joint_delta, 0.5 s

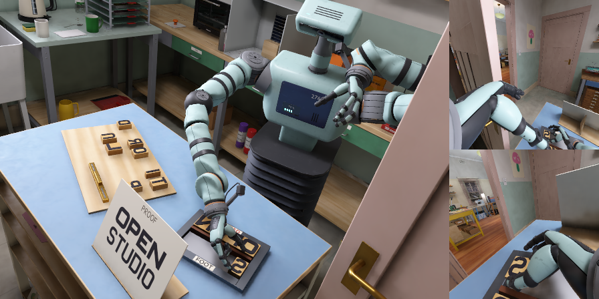R joints 86 29 -92 59 67 -7 100, 675 51 51, 4 82 -58, 100 -6 -1, 39, tips 12 5 104, 12 77 105, 5 36 62. L joints 119 76 -64 130 -143 107 -77, 459 123 412, 52 -51 -69, -76 -64 -10, 81, tips 13 10 103, 18 -89 104, 3 -89 105. Torso joints 238. Base. Camera 1283 205 771, -78 -31 -55, -45 88 15

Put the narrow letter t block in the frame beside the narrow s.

R355699725809318211676501t500499500i500498500m500500500 L501500500499500500499500 B500500500
